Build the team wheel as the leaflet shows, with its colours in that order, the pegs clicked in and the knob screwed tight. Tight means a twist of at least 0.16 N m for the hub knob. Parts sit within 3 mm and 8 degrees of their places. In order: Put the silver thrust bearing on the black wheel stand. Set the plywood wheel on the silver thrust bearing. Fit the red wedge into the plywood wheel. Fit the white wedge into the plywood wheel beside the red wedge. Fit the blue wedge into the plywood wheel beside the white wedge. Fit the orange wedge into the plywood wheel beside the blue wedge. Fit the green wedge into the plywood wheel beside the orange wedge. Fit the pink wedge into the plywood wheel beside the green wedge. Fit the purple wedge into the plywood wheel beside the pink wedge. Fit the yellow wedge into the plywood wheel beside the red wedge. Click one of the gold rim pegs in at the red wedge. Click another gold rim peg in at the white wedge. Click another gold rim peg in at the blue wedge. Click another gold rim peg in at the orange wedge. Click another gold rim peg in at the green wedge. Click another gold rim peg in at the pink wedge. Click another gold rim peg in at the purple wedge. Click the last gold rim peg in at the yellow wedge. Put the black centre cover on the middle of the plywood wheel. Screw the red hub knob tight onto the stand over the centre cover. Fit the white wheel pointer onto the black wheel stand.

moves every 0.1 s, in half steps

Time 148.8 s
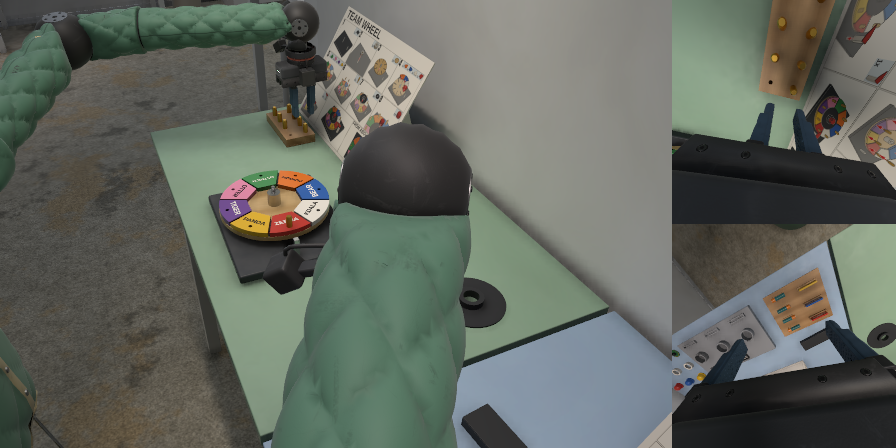C537 R511607331500600500485500599110e478583213 L480656572500600499591501541028e354604553

L501516541503508500500
L501510516
L500504503
hold
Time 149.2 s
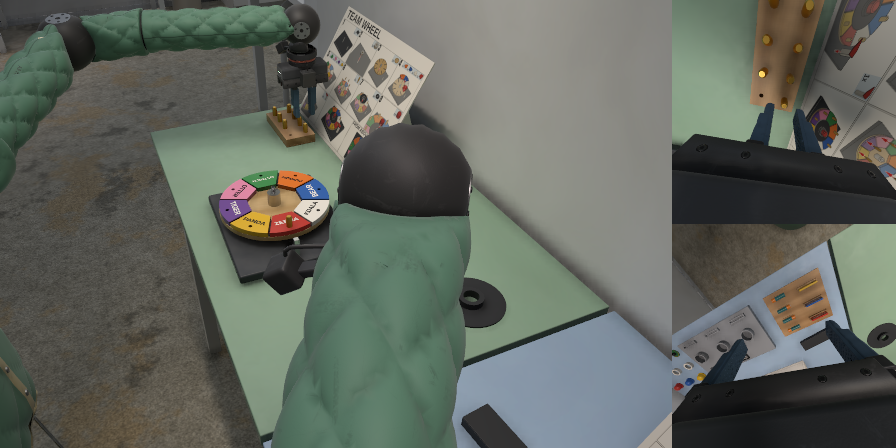C537 R511607330500600500485500599110e477583213 L480659575500600500592500539028e355605553

hold
hold
L498504499
L498512499
L500524497e511496498
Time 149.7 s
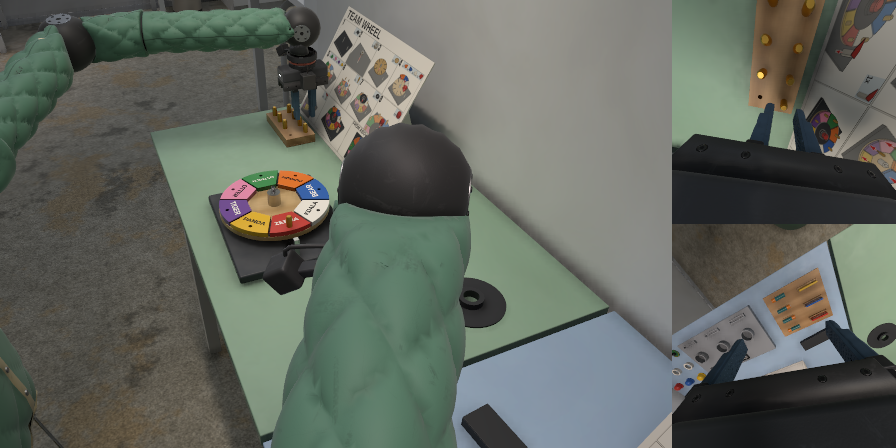C537 R511607331500600500485500599110e477583213 L480661575500600500592500539028e355605553

L500532497
L500532497
L498528499
L497516498
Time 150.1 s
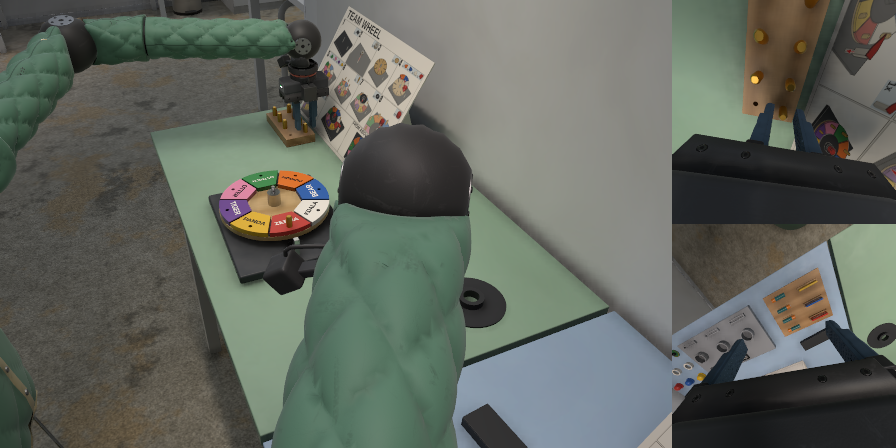C537 R511607331500600500485500599110e477583213 L480668575500600500592500539028e355606553

L497506498
L500498497
L500496497
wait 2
L500496497500500500472
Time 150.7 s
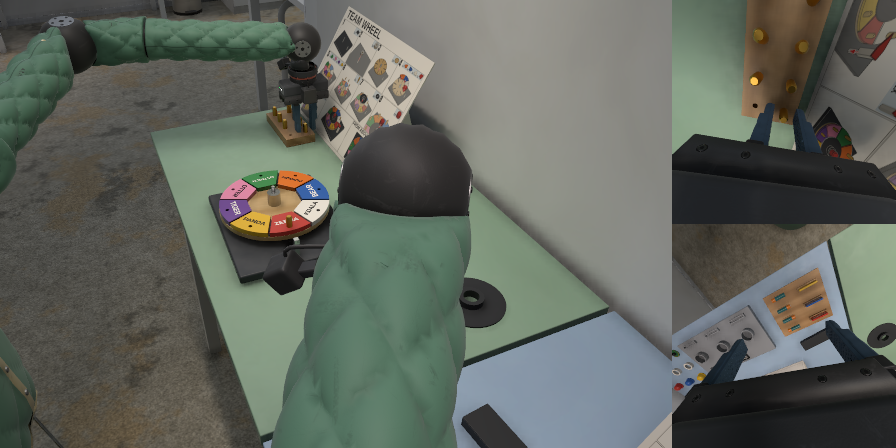C537 R511607331500600500485500599110e477583213 L480669575500600500592500539028e355606553

hold
hold
hold
L497488498
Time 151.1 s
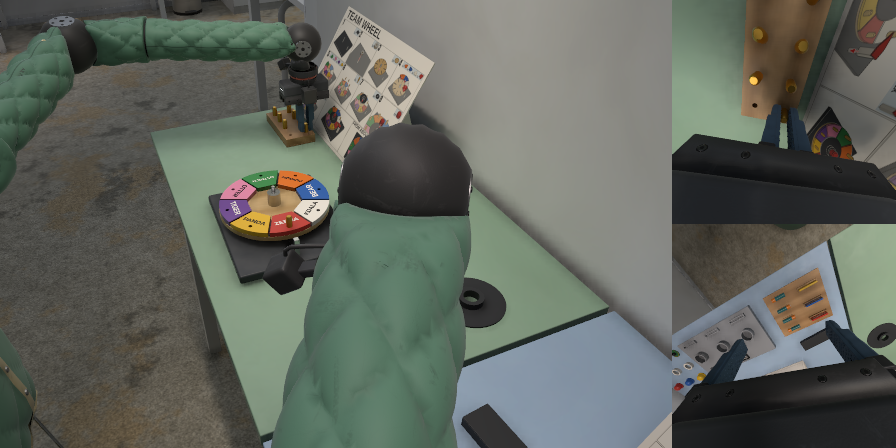C537 R511607331500600500485500599110e477583213 L480669575500600500592500539011e355606553

L497478498
L500454490
L502426474500504500500
L506418439500510500500e511474496
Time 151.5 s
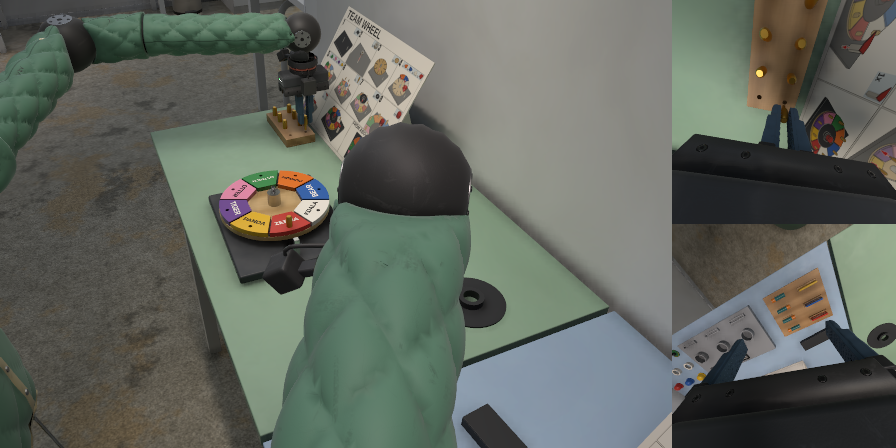C537 R511607331500600500485500599110e477583213 L480661573500600500592500539011e355605553

L508440398500516500500e515476497
L513462367500522500500e522484497
L513478357500524500500e528484496
L515486355499526502500e536482495
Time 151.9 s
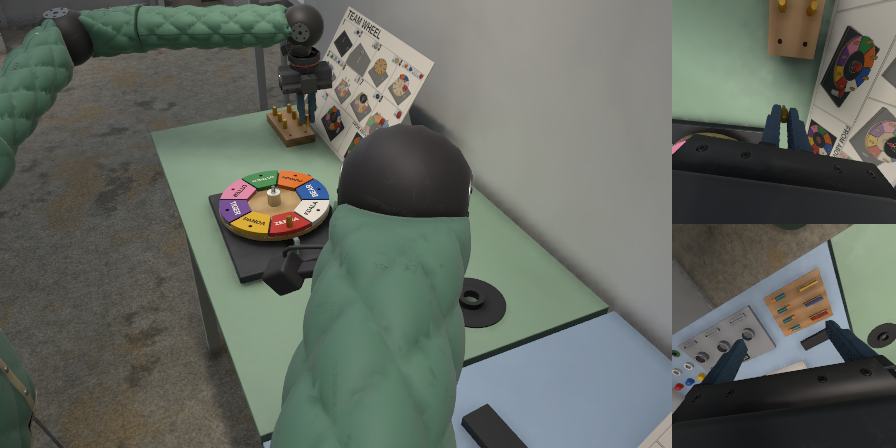C537 R511607330500600500485500599110e477583213 L483652549500600501597499525011e356601552

L513490357499526502500e542478494
L516492354498526499500e552474492
L516492354498526499500
L514492352497526500500
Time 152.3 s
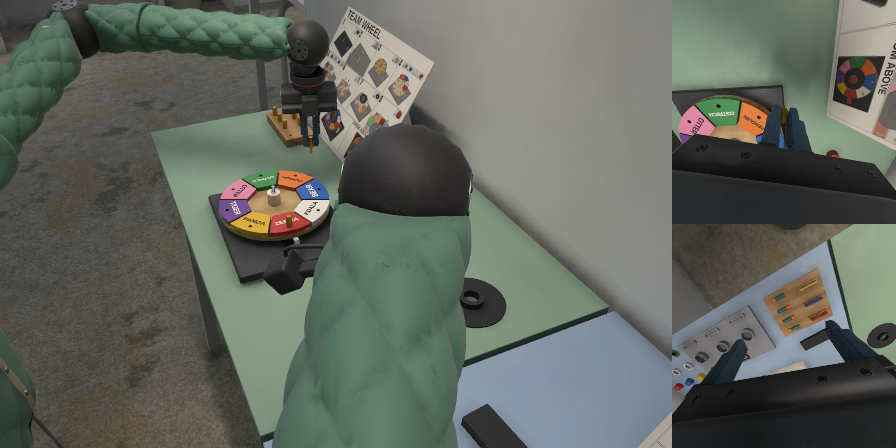C537 R511607331500600500485500599110e478583213 L486650520500600501600500507011e363597551

L514494352499526502500e572470485
L514498362500522500500e575468481
L514502370500520500500e576468480
L510508394497514500500e566480482
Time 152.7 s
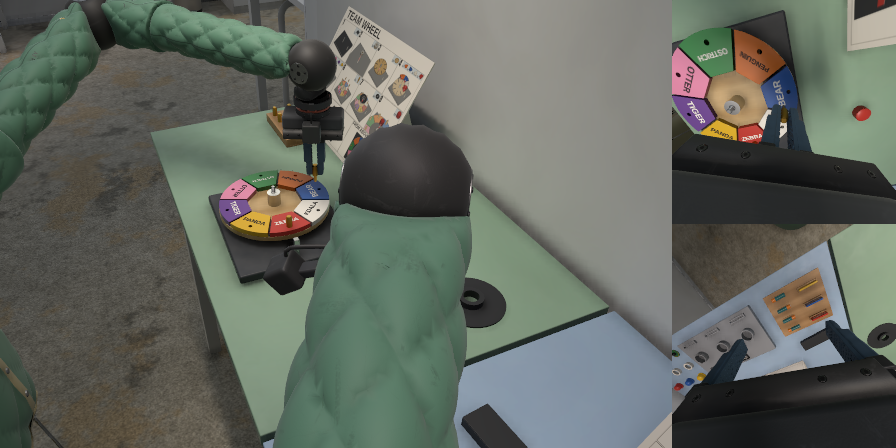C537 R512607330500600500485500599110e478583213 L490650492500600501600500491011e376591548

L507514422497508500500e554488486
L504516452
L501510478
L499504494
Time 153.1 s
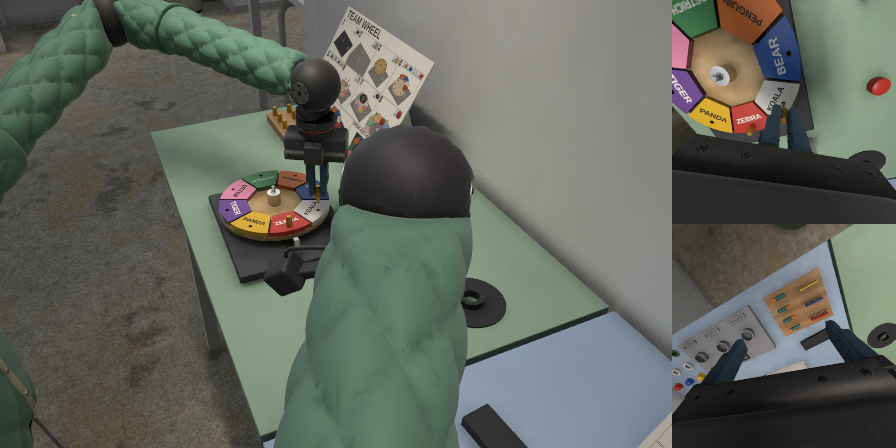C537 R512607330500600500485500599110e478583213 L491654481500600500599500487011e383589546

hold
hold
hold
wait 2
L497498500
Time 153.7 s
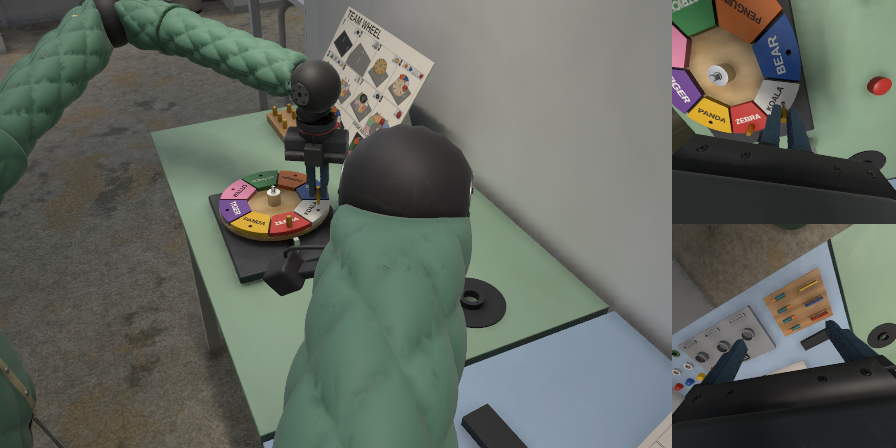C537 R511607330500600500485500599110e478583213 L491654480500600500599500487011e383589546

hold
hold
hold
L498504499
L498510499
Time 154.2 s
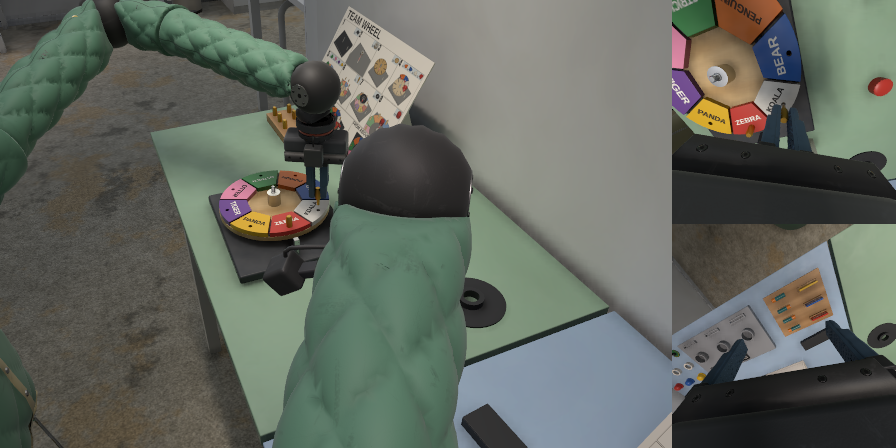C537 R511607330500600500485500599110e478583213 L491655481500600500599500487011e383590546

L498512499
L498508499
L497508500
L497508500
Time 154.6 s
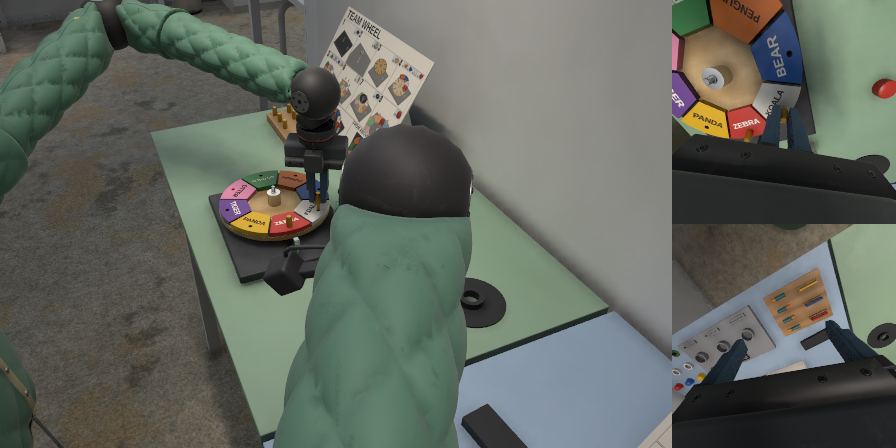C537 R511607330500600500485500599110e478583213 L491658481500600500599500487011e383591546

L498506499
L498506499
hold
hold
L498498499
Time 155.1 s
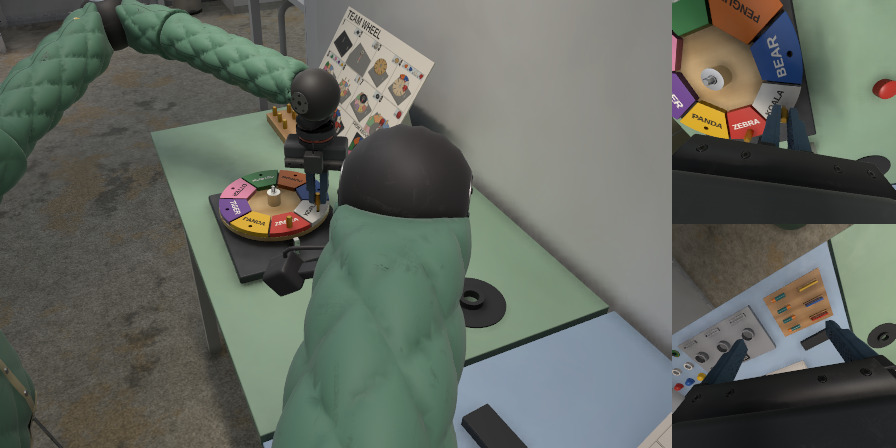C537 R511607330500600500485500599110e478583213 L491658481500600500599500487011e383591547

L498490499
L498488499
hold
hold
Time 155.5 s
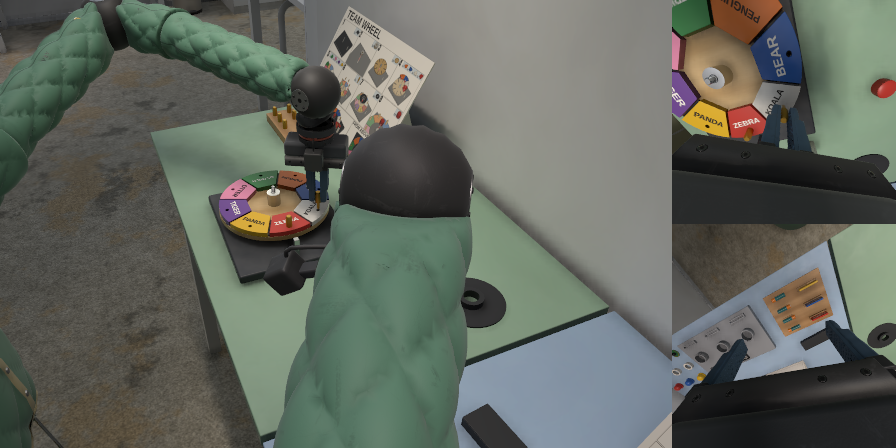C537 R511607330500600500485500599110e478583213 L491657481500600500599500487011e383591547

L498494499
hold
hold
L498500499
L497502498
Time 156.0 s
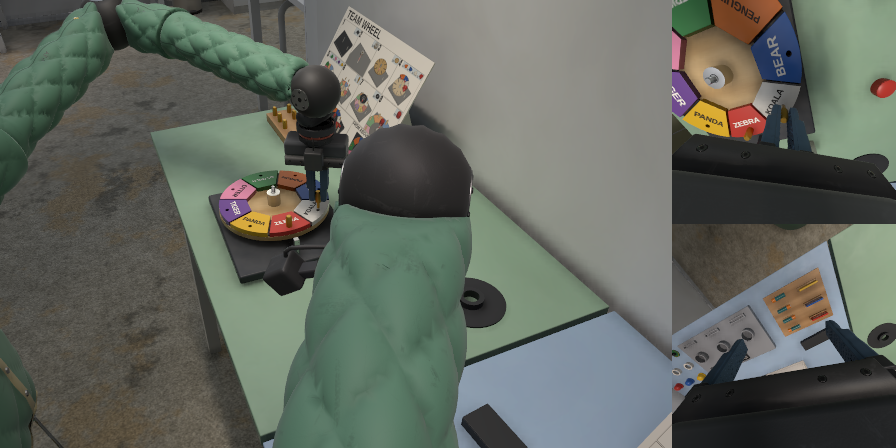C537 R511607330500600500485500599110e478583213 L491657481500600500599500487011e383591547

L497504498
L498506499
L498508499
L498506499
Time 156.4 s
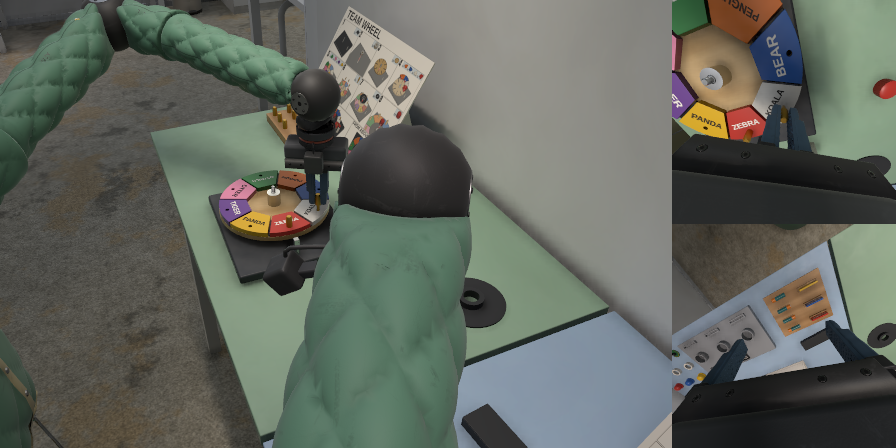C537 R511607330500600500485500599110e478583213 L491658481500600500599500487011e383592547

hold
hold
hold
L498506499e510496497
L498514499
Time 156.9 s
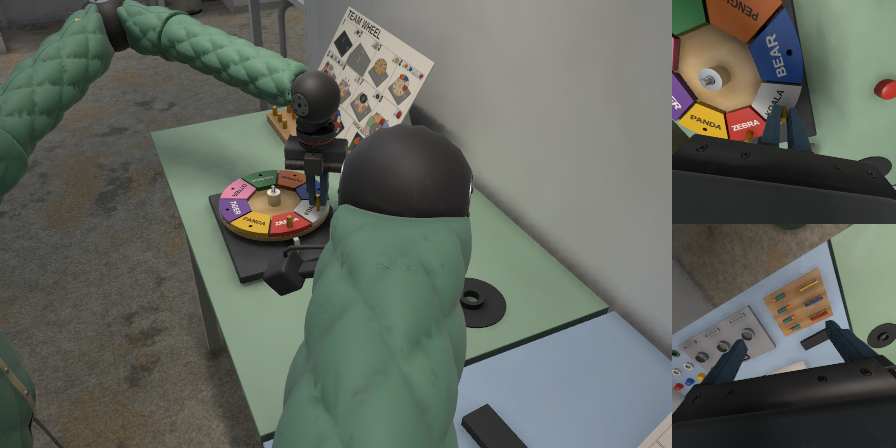C537 R511607330500600500485500599110e478583213 L491659481500600500599500487011e383591547

L498516499
L498514499
L498512499
L498512499
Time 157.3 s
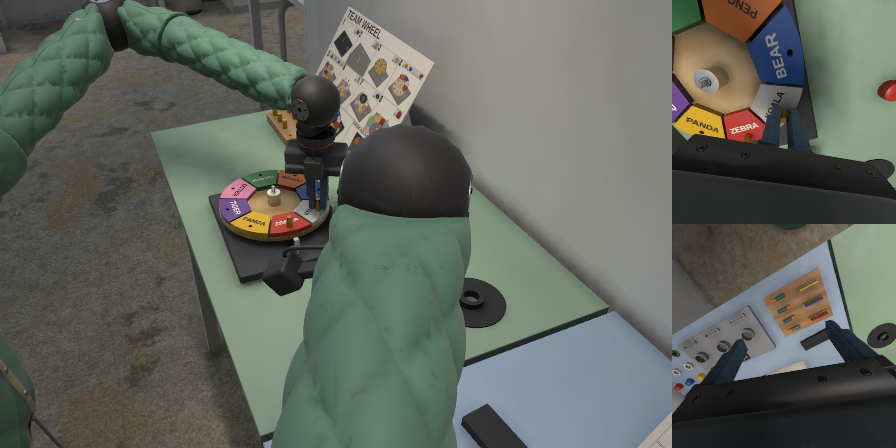C537 R511607330500600500485500599110e478583213 L491661481500600500599500487011e384592547

L498510499
hold
L498500499
L498496499
L497494498
hold
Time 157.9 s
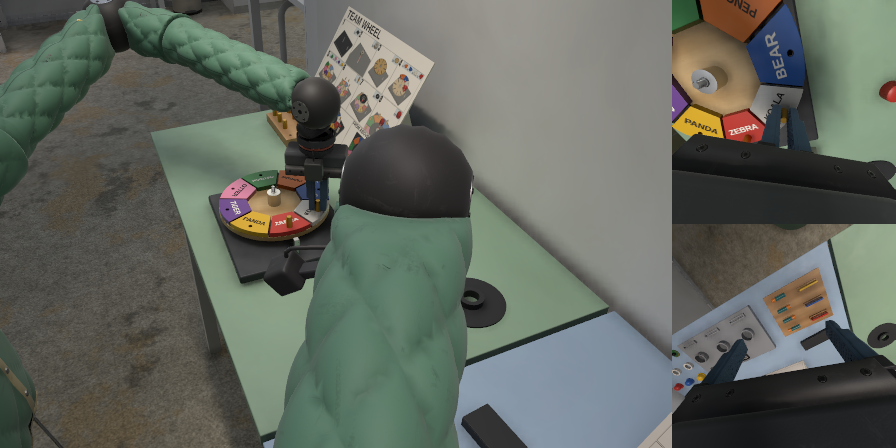C537 R512607330500600500485500599110e478583213 L491662480500600500599500487011e384592547

hold
hold
L498498499500502500517
hold
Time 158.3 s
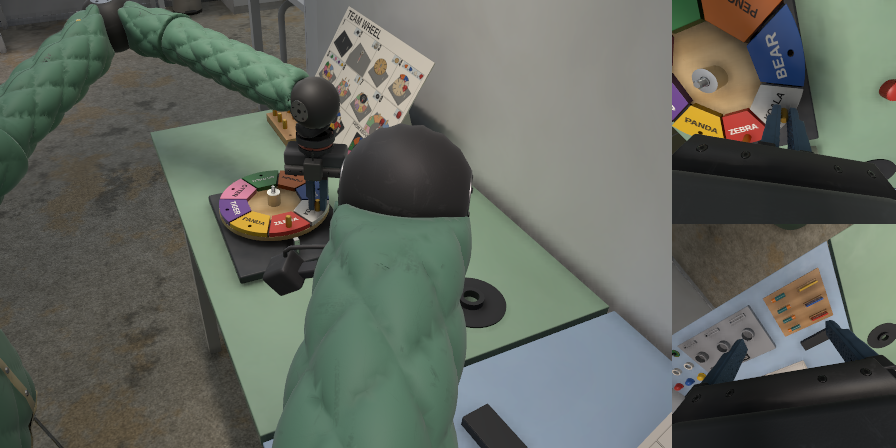C537 R511607330500600500485500599110e478583213 L491661480500600500599500486012e383592547

hold
hold
L498490499
L498480499
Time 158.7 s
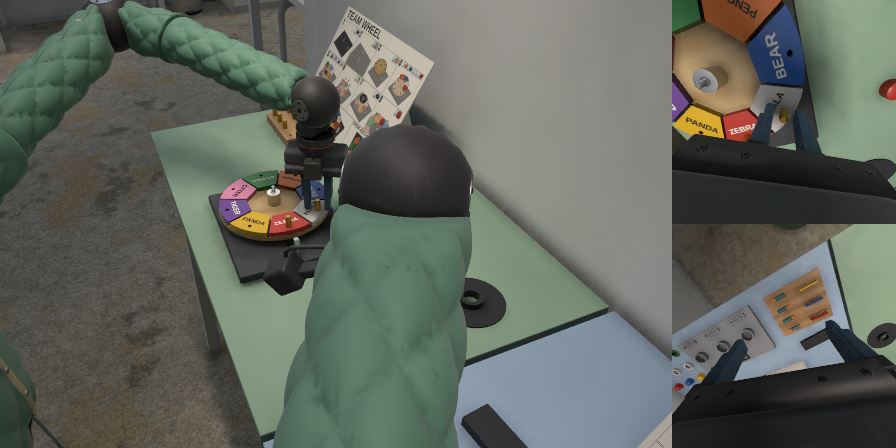C537 R511607330500600500485500599110e478583213 L491660480500600500599500486028e383592547

L496462509
L491440528e484486501
L484436561e465494506
L476454597501498498500e443512515
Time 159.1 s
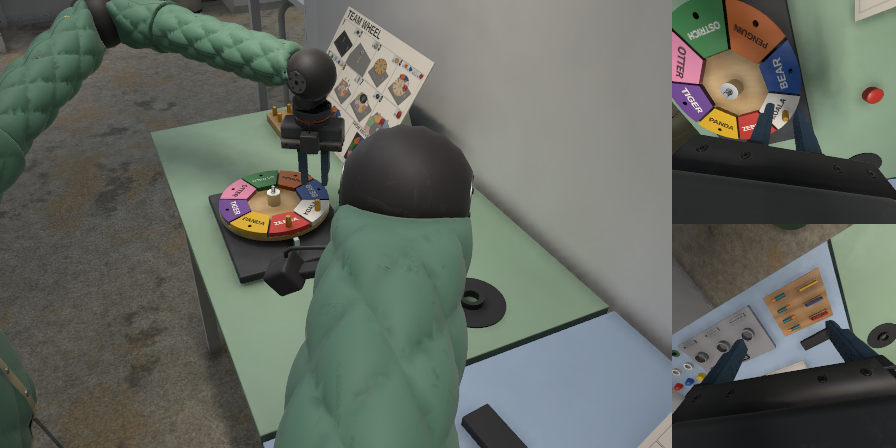C537 R511607330500600500485500599110e478583213 L489650489500600500599500487028e378590548

L469482620e433530519
L467496629e438532516
L468502631e439536514
L469504630e447532510
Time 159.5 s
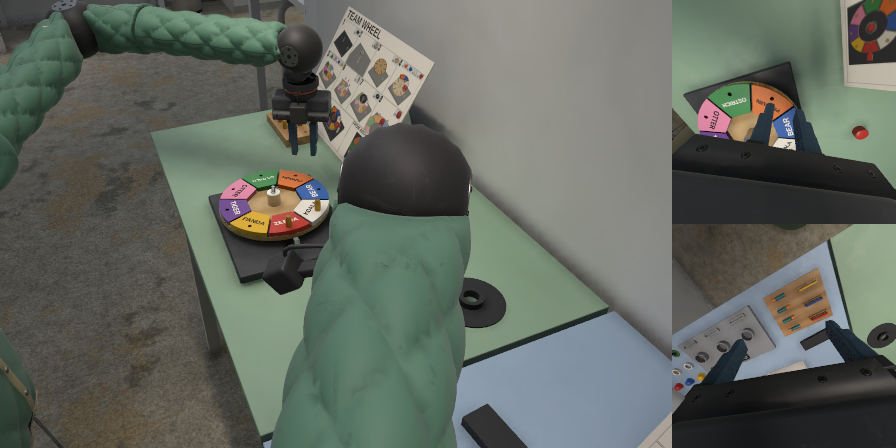C537 R511607331500600500485500599110e478583213 L482650516501600500599499487028e362597551

L469504627e454528508
L467504626502498501500e461524505
L468504624e466524505
L470506625e470520503
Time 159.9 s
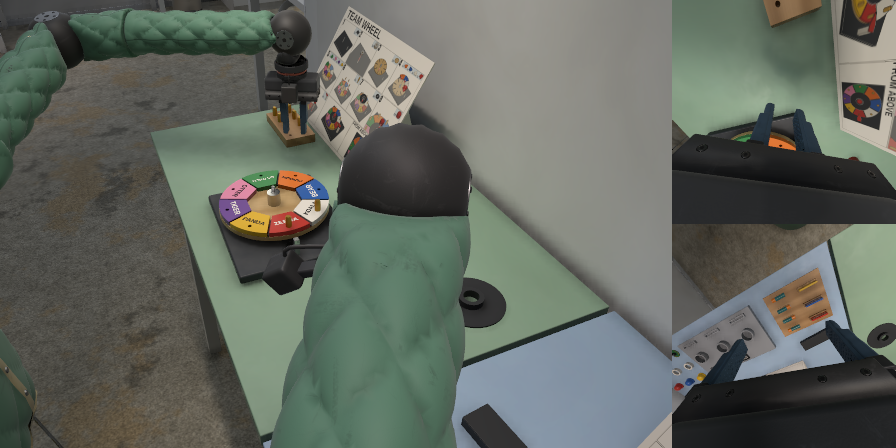C537 R511607331500600500485500599110e478583213 L476651542500600499599500488028e351603553

L469506627
L469508627
L472512617
L474514611
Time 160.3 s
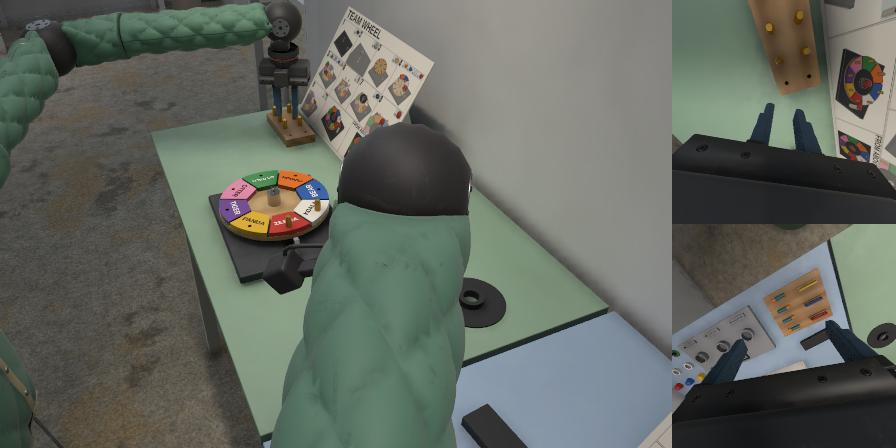C537 R511607331500600500485500599110e478583213 L470654568500600499599500488028e345608553

L478516589e504502501
L483518565e503498500
L492514534
L495510514
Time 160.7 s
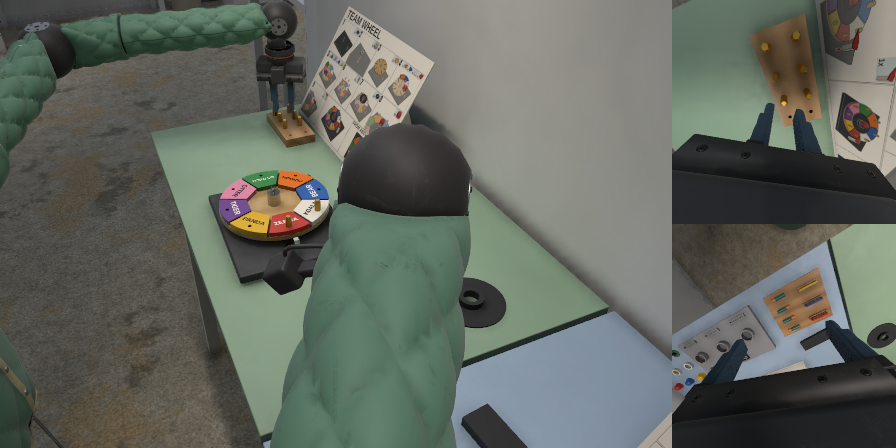C537 R511607331500600500485500599110e477583213 L467658580500600500599500488028e343609553

L498504503
hold
hold
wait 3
L499494494
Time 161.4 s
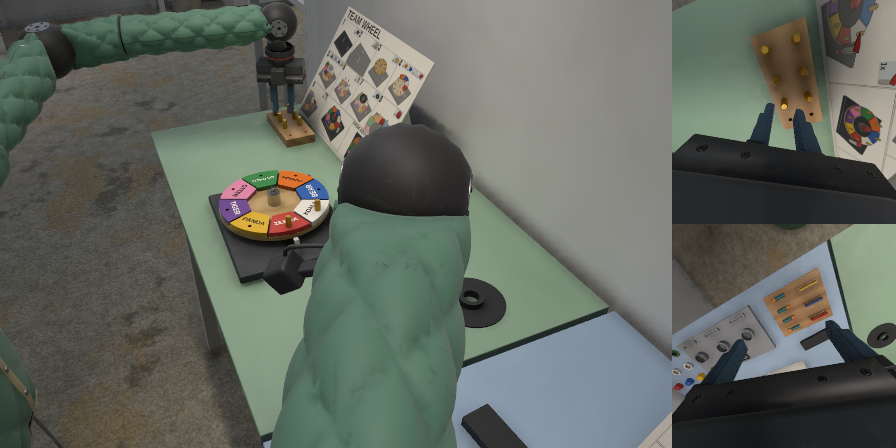C537 R511607331500600500485500599110e478583213 L467659580500600500599500488028e343609553

hold
L500494497
hold
hold
L498504496
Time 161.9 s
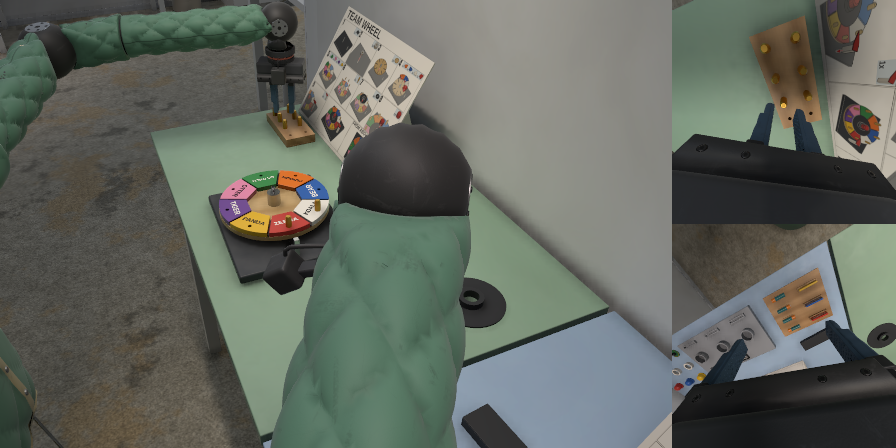C537 R511607331500600500485500599110e477583213 L467659580500600500599500488028e343609553

L498512496
L498524499
L498530499
L498532499
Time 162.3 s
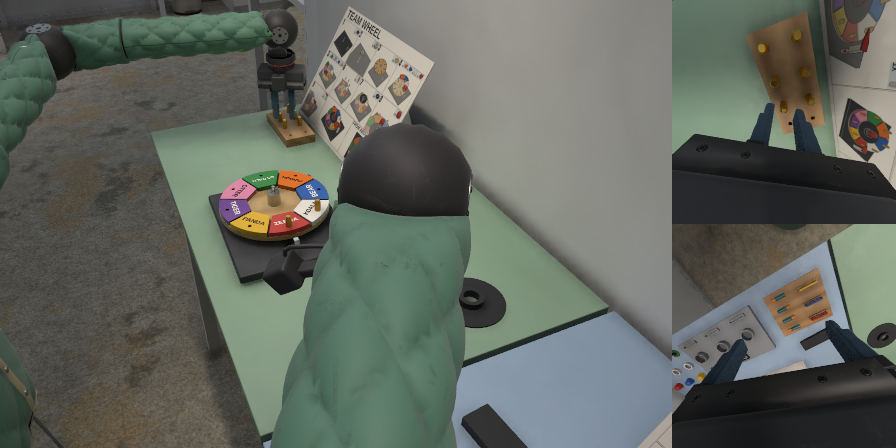C537 R511607331500600500485500599110e478583213 L467664580500600500599500488028e343610553

L500528497
L500516497
L498506496
hold
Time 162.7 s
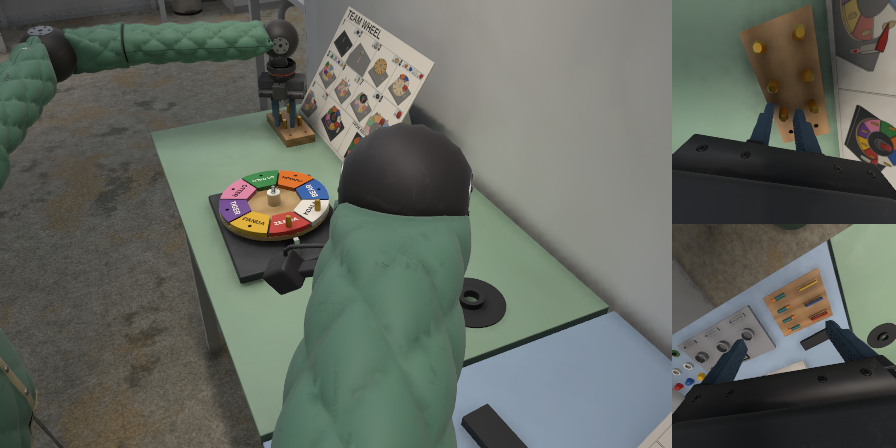C537 R511607331500600500485500599110e477583213 L467669580500600500599500488028e343611553

hold
hold
L498496499500498500472
hold
hold
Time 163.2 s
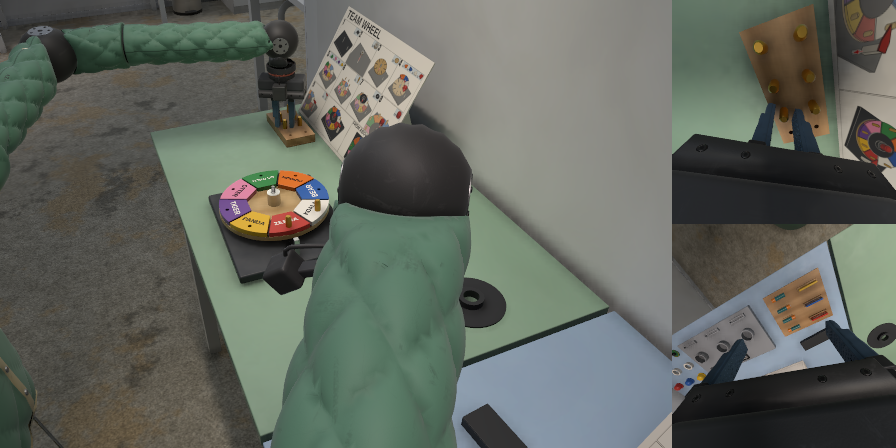C537 R511607331500600500485500599110e477583213 L467669580500600500599500489014e343611553

hold
hold
hold
L500490497
L500478497
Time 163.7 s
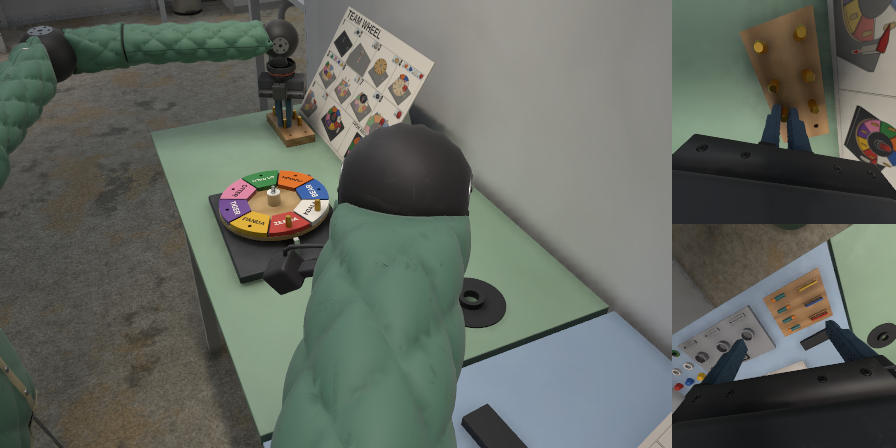C537 R511607331500600500485500599110e477583213 L467668580500600500599500489011e343611553

L501454488
L505424471500498500500e514476498
L517418435500496500500
L528436393500492500500
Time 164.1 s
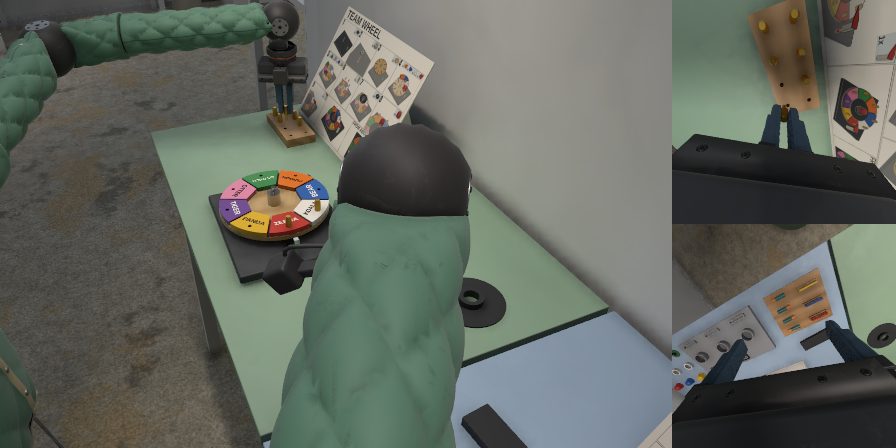C537 R511607330500600500485500599110e477583213 L470655571500600500600500491011e344608553

L537462365500488500500
L540478355500486500500e547472498
L541486353497486500500e555468497
L540488352498486499500e562464494
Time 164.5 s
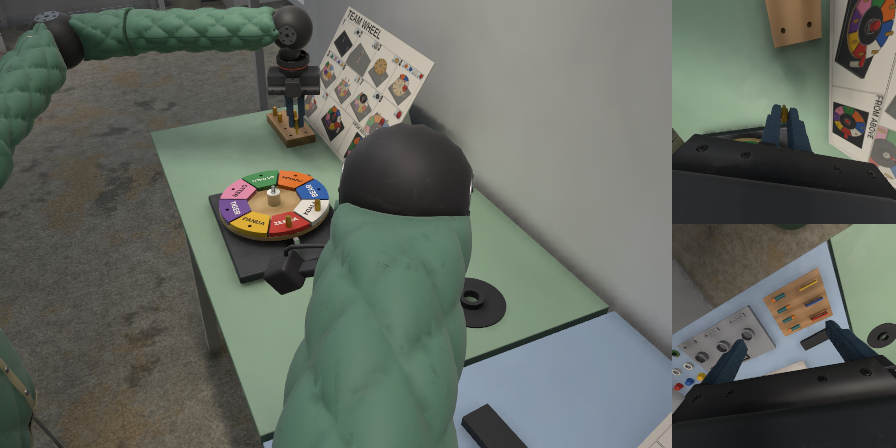C537 R512607331500600500485500599110e478583213 L478651542500600500600500501011e351604553

L540492352498486499500e572464492
L540492352500486500500e578462489
L539496356499486502500e585464487
L534502373497490500500e579468485
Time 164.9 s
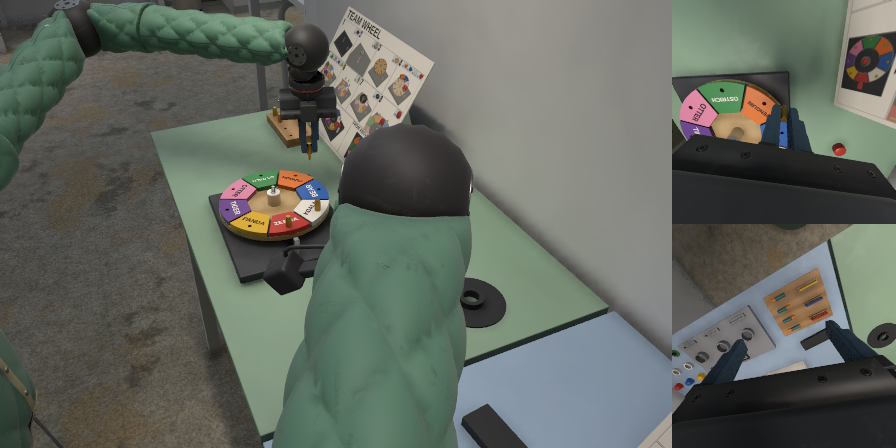C537 R512607330500600500485500599110e478583213 L486650513500600501599500511011e364596551

L528506393498492499500
L521512420
L512512451
L505512476
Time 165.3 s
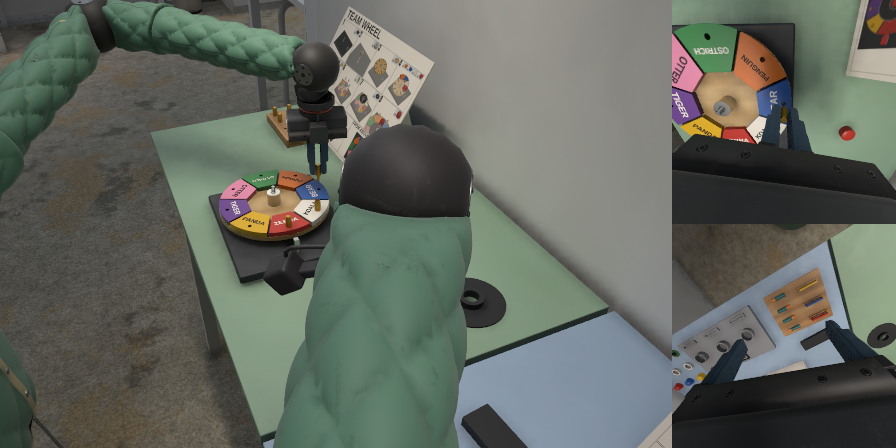C537 R512607330500600500485500599110e478583213 L491653499500600500599500513011e374593549

hold
hold
L498498499
hold
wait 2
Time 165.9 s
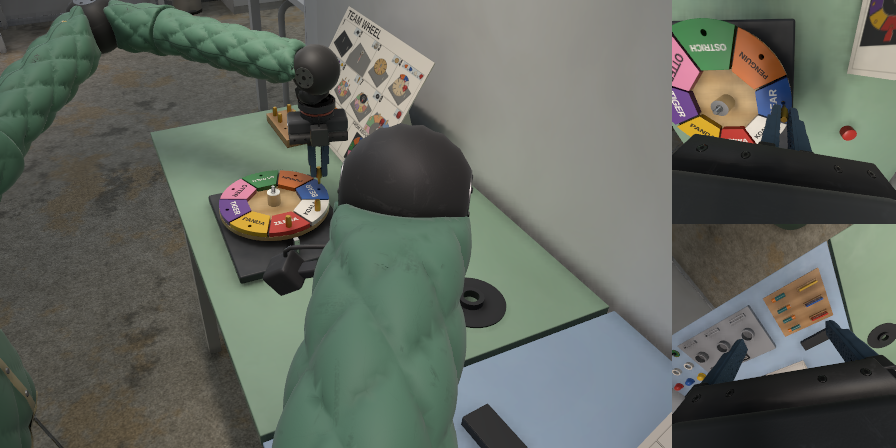C537 R511607330500600500485500599110e478583213 L491654499500600500599500513011e374593549

hold
L497498500
hold
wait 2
L497502498
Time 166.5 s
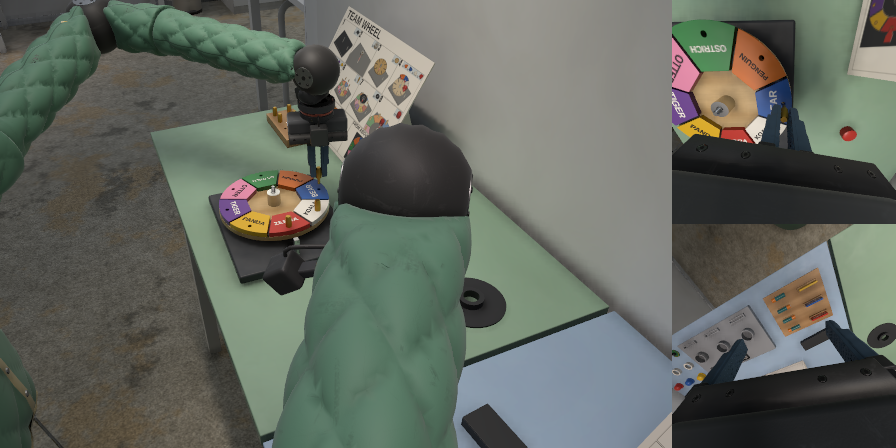C537 R511607330500600500485500599110e478583213 L491654499500600500599500513011e374594549

L498510496
L500512497
L498508499
L498506499
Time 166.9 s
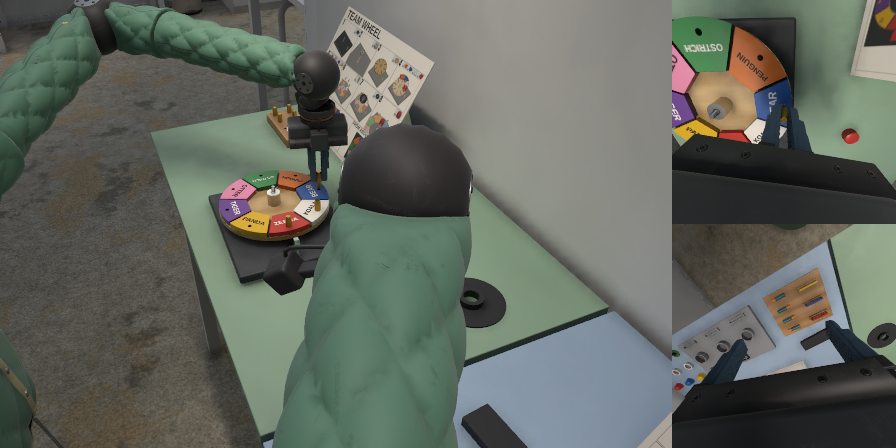C537 R511607330500600500485500599110e478583213 L491657499500600500599500513011e375594549

L498508499
L498506499
L498504499
hold
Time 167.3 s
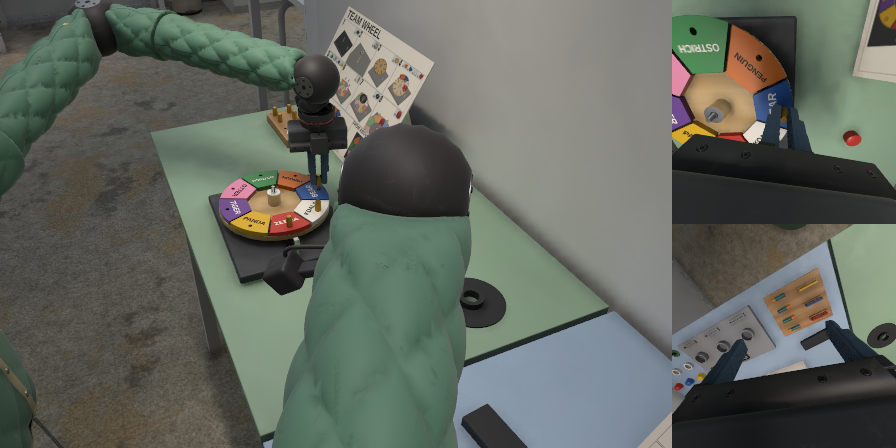C537 R511607330500600500485500599110e478583213 L491658499500600500599500513011e375595549

hold
hold
L498506499e512496497
L498514499e511498498
L498516499
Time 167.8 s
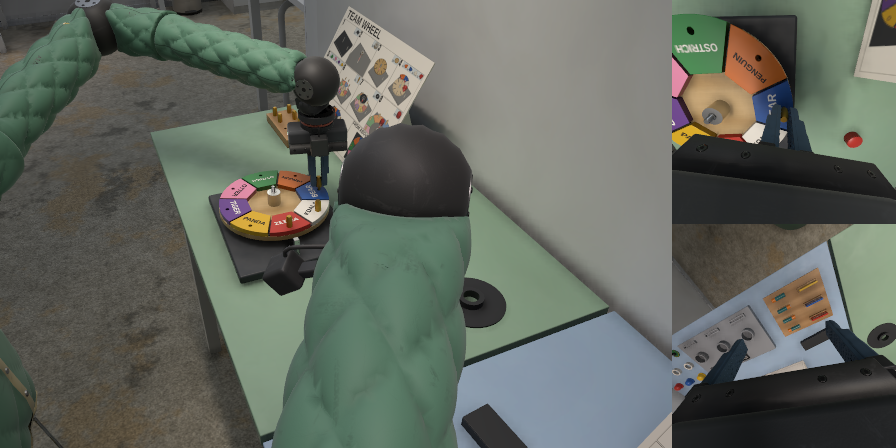C537 R511607330500600500485500599110e478583213 L491660499500600500599500513011e375595549

L498514499
L498514499
L498514499
hold
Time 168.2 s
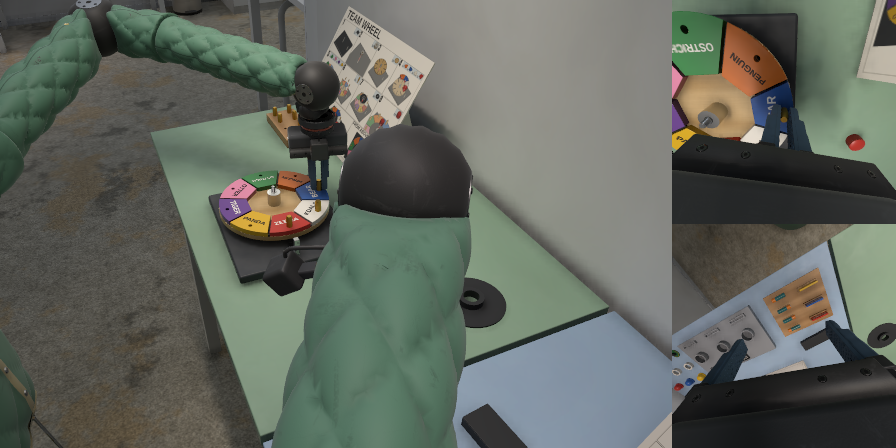C537 R511607330500600500485500599110e478583213 L491662499500600500599500513011e375595549

hold
L498500499
L500496497
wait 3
L500496497500500500517
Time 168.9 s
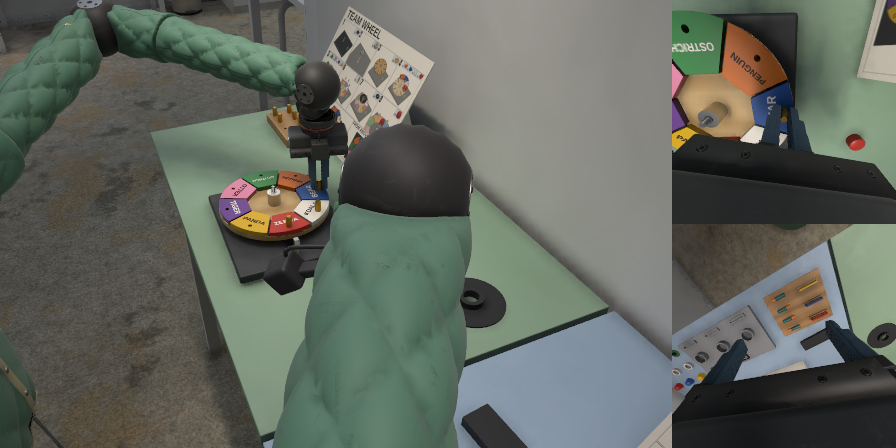C537 R511607330500600500485500599110e478583213 L491661499500600500599500513011e375595549

hold
hold
hold
hold
hold
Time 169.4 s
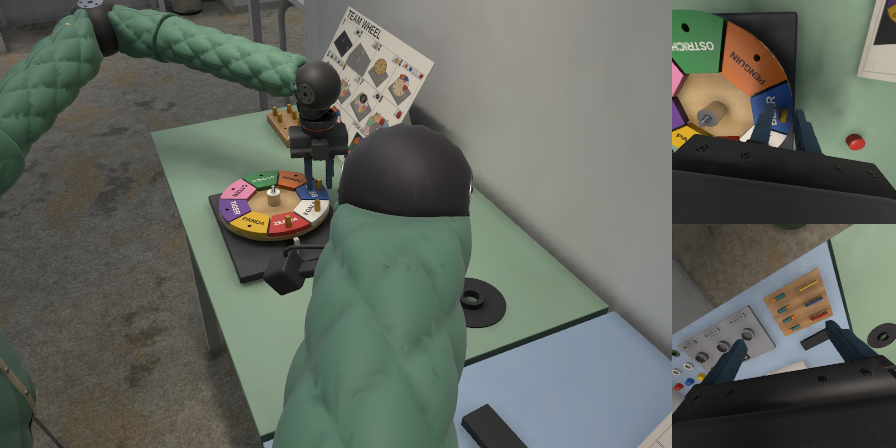C537 R511607330500600500485500599110e478583213 L491661498500600500599500513028e375595549

L497490498
L497480498
L495460514
L491436541e484488501
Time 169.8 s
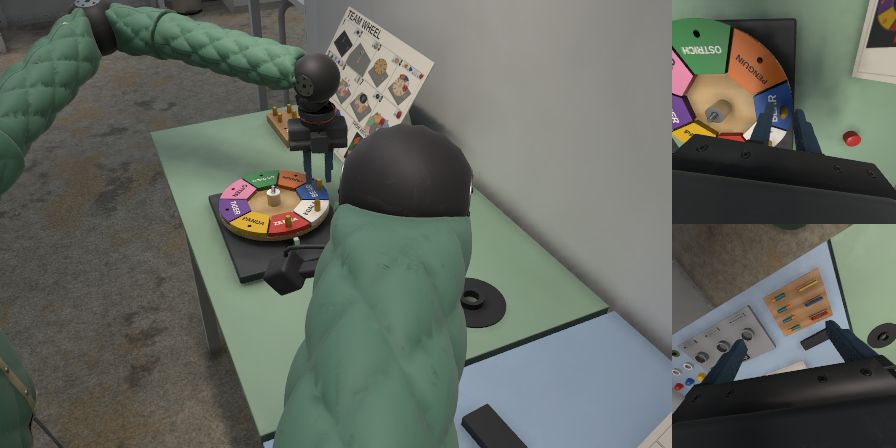C537 R512607330500600500485500599110e478583213 L490656500500600500599500513028e374595549

L485436579e466496505
L478460614500498500500e456512509
L475488639e452526511
L473500651e454528510
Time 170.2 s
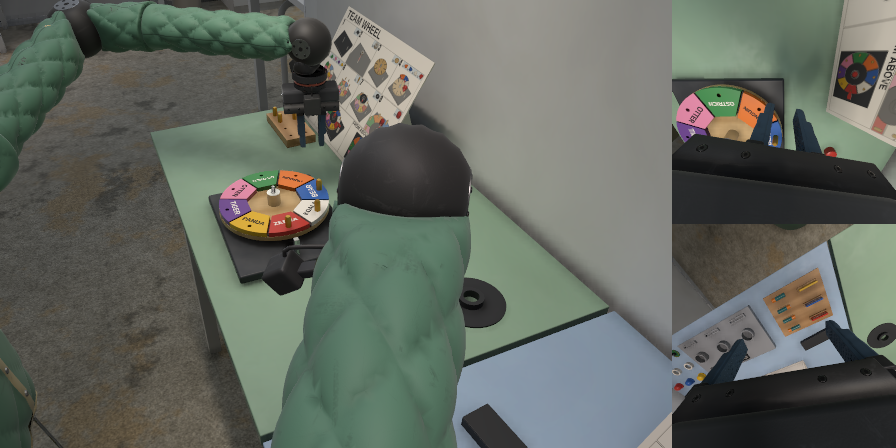C537 R511607330500600500485500599110e478583213 L486650525500600499599500514028e364597551

L474506646e464526508
L473506648e471520505
L474510646e478516503
L474510646e486512502
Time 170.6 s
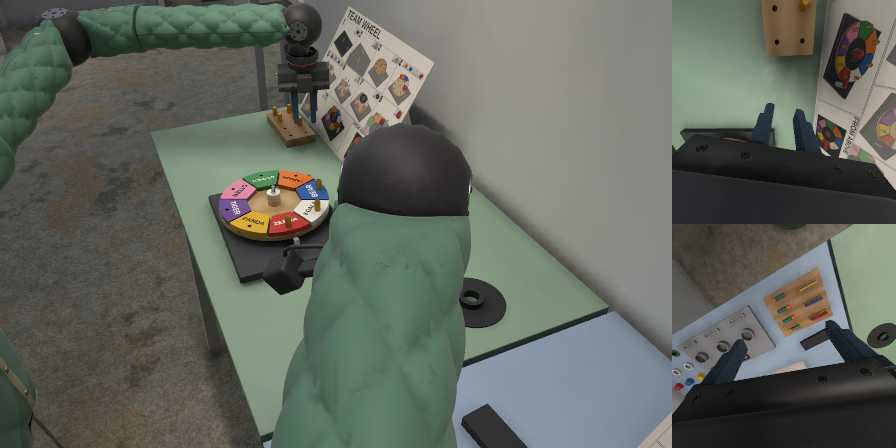C537 R511607331500600500485500599110e478583213 L481652555500600499599500514028e355602553

L476514637503498500500e499512502
L476516627e506512502
L482520599e510506500
L486520572e513502500
